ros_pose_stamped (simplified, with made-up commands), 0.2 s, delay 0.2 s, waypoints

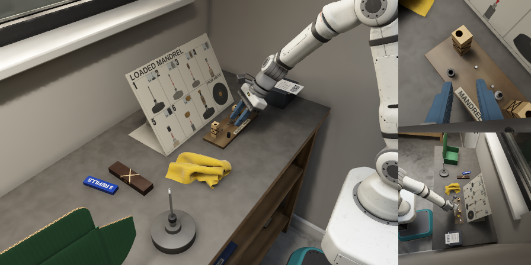R 569 -55 70, 38 36 -85, 77 -63 8, 30. Camera 190 775 752, 42 -65 -63, -84 -54 0
pose: {position: {x: 0.5688, y: -0.0551, z: 0.0705}, orientation: {x: -0.864, y: -0.425, z: -0.259, w: 0.079}}
gripper: {position: 0.0297}

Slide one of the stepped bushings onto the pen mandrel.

pose: {position: {x: 0.5797, y: -0.0670, z: 0.0936}, orientation: {x: -0.546, y: -0.825, z: -0.119, w: -0.087}}
